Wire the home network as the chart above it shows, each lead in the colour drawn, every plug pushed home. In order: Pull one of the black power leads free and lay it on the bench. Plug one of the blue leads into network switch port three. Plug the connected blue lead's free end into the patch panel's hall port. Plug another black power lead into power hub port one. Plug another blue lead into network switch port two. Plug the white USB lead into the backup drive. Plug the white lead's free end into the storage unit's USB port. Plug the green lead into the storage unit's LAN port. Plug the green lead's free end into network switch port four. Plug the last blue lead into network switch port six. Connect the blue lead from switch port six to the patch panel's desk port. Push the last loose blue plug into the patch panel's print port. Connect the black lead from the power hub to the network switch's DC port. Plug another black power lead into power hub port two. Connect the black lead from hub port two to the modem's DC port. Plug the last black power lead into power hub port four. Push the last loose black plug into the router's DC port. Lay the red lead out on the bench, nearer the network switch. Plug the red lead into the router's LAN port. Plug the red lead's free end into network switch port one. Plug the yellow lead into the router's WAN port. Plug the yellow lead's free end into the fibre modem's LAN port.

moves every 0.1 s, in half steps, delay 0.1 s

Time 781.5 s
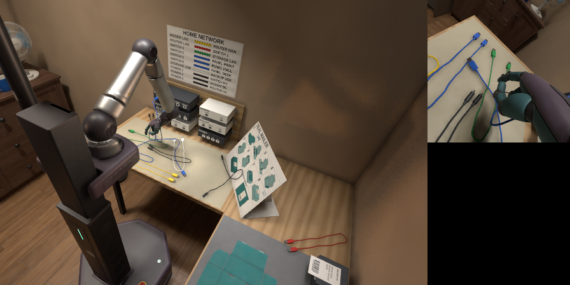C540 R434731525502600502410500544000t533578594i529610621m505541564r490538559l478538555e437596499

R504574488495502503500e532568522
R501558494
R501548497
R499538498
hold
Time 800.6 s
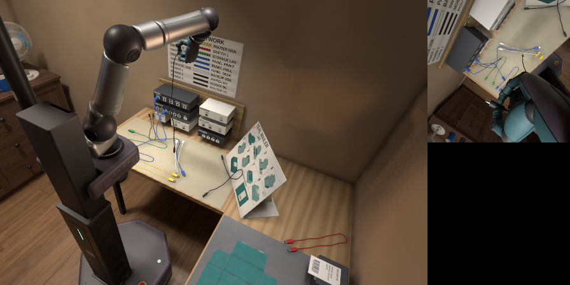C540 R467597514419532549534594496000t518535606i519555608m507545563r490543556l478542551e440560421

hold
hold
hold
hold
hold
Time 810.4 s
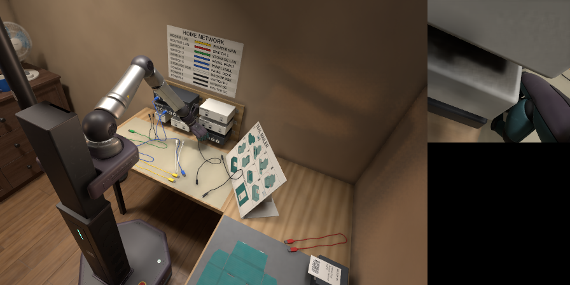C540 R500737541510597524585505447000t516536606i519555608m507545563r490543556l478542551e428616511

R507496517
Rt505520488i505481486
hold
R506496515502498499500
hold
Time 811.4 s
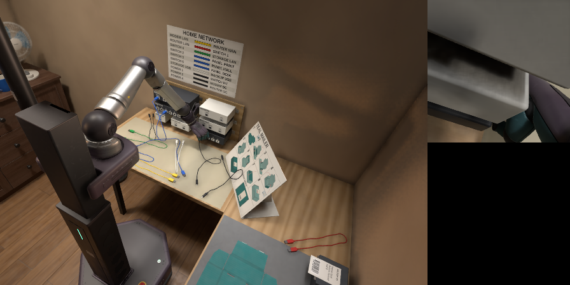C540 R501737542510597524584505446000t514536606i518556609m507545563r490543556l478542551e429616511

Rt500496500i499504500
Rt501492501i499509499m500499503r500499502l500499501
Rt502492501i499509499m500500506r500496503l501497503
R499498496t503498500i500505499m500500506r500499505l500499504
R498496494t502501500i500501500m500500506r500499504l500499503
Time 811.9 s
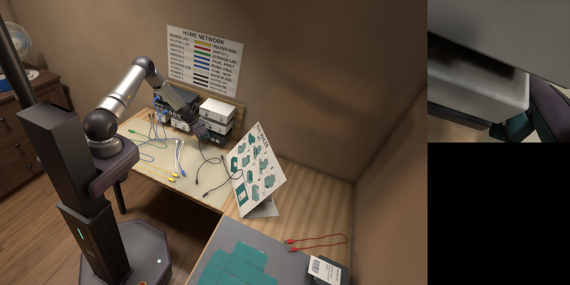C540 R501737542510597524584505446012t516528606i518566608m507544569r490541560l478540554e428616511

R493488483i500499500m500499505r500501505l501499506
R486480469m500499504r500499505
R474472445i500499500
R464470427r500500502
R458468412r500500501
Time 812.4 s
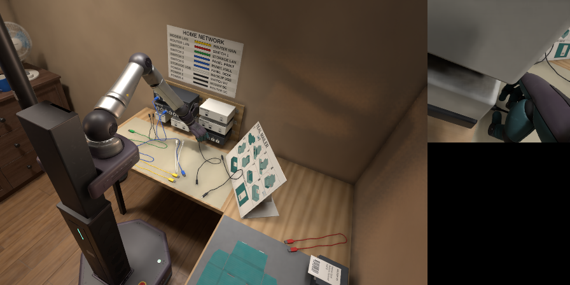C540 R498734535510597524584505446010t517529606i518565608m507543574r490540565l479539559e424610511

R456468409e453456491
R462462417e458454488
R469460434
R480468458
hold
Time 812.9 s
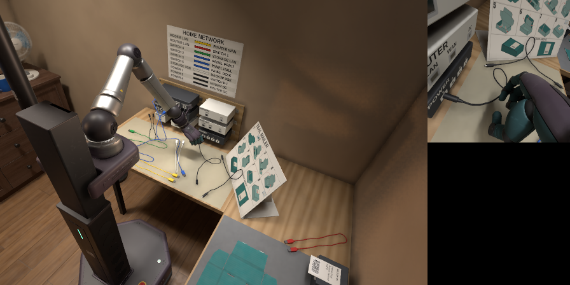C540 R490726520510597524584505446010t517529606i518565608m507543574r490540566l479539559e415601508

hold
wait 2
Rt501499501i500501502
Rt501493509i498509511
Rt501479517i497524517
Rt500469516i498532513
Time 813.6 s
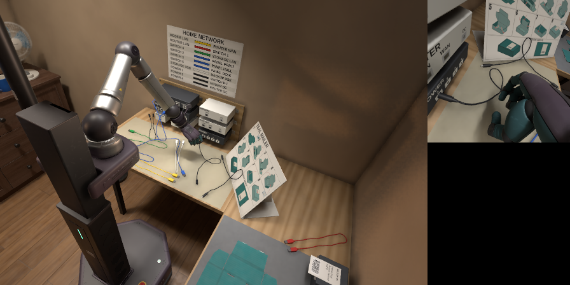C540 R490726519510597524584505446018t518524613i516572616m507543574r490540566l479539559e414600508

Rt498468507i500525505
Rt497481500i501515499
Rt498490498i501506498
hold
hold
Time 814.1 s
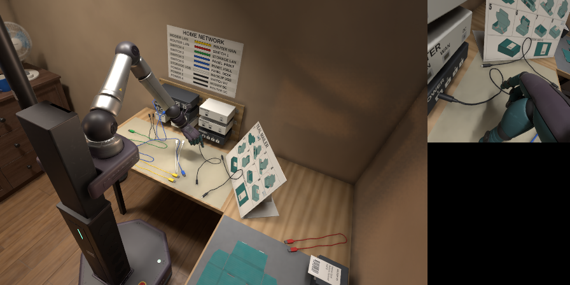C540 R490726519510597524584505446070t516489623i515604624m507543574r490540566l479539559e414601508

hold
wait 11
R481484484498502501500t499507502i499495502
R461466469495502503500t499517502i499482502
R436444450488504508500t500515501
R421430438479506512500t500510500
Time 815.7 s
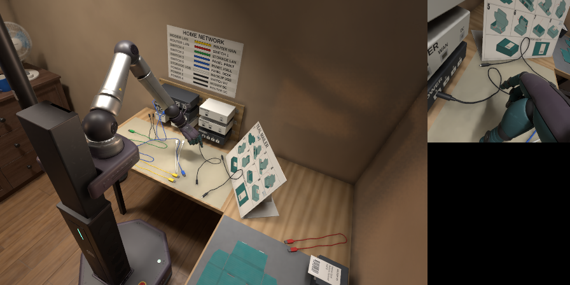C540 R486723517509597522583505445054t515499625i515592626m507543574r490540566l479539559e412595506

R413424434473508517500t500508499i500491499
R410422431468510520500t500511500i500490500
R409422432464510522500t500511500i500488500
R404422435465510524500t500511500i500488500
R394430449465510524500t500509500i500489500e499438432
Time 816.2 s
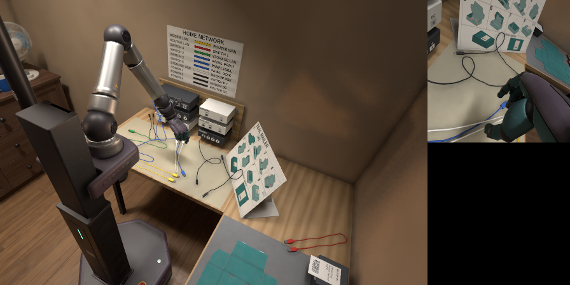C540 R468708503498600503580503440030t515515625i515576626m507543574r490540566l479539559e411576491

R384440466465512524500t500509500i500494500
R375458492464512525500t501501499i501496499
R369472515465510527500t501514497i502484496m500500498r500500498l500501499
R367486536465510527500t500503499i500496499m499500500r499500500l500501500
R367496546468510527500t501515496i502487496m500500499r500500499l500500499
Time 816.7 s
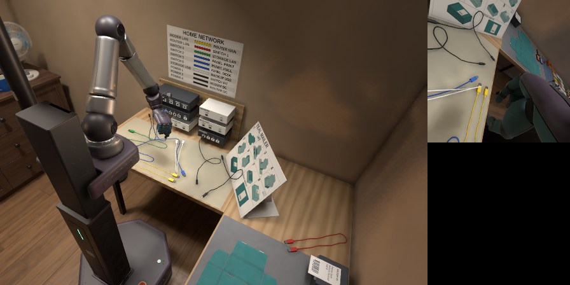C540 R444698499482596480574500433008t516528623i516559623m507543573r490540565l479539559e408572486

R368500552468512527500t499498501i499508502m500500502r500500501l500500501
R368504552468512527500t500505500i500497500m500501500r500500499l500500499e494554555
R368506555469512529500t499493503i498510503m500501501r500500501l500500501
R370510554471510528500i499506501
R373520556472510527500t500495501m500500501
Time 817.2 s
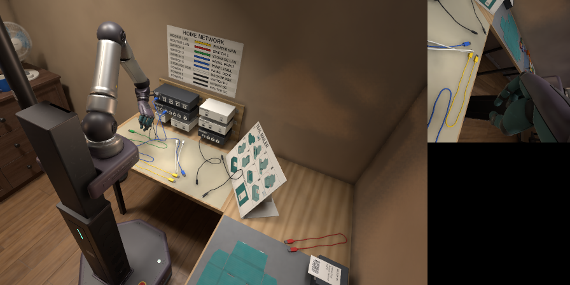C540 R416698509463585462569498428008t515530624i515562625m506544574r490540565l478539559e406583497

R376534557477508523500
R383552559484506519500
R390566559
R406584558
R423598554
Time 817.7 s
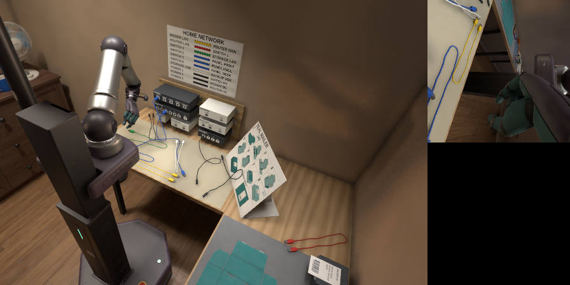C540 R392706521451573453567496426013t515527624i515566625m507544574r490540566l478539560e400601509

R459614543
R499620530e505618538
R547610509e525596529
R584588491e547566519
R602560475e546534510
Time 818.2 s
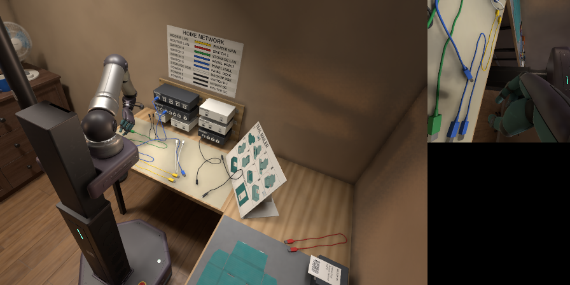C540 R388728528451573453566496425013t515527624i515566625m507544574r490540566l478539560e400622516

R597536472e546512502
R569516477
R536506485
R513500494
hold
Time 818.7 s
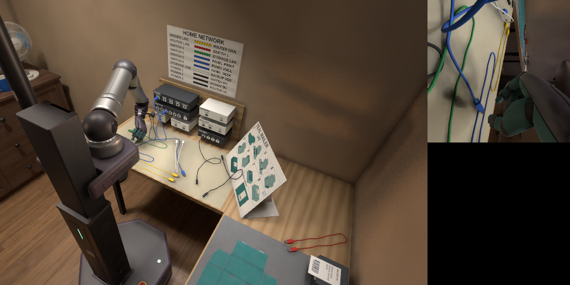C540 R403735524450573453566497425013t515527624i515566625m507544574r490540566l478539560e406623516

hold
R501512497493500493500
R498526497485500486500
R496538498479500480500
R496542498479498480500
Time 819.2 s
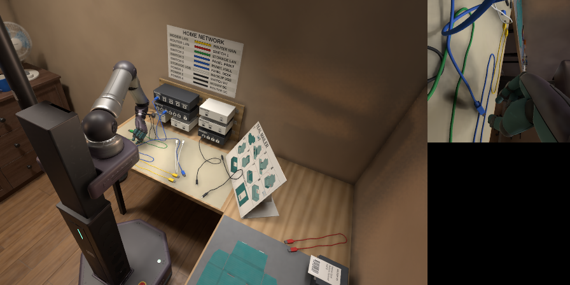C540 R403737524453573450566491425013t515527624i515566625m507544574r490540566l478539560e404630517

R498540497484498487500
R499534496
R501522497
hold
hold
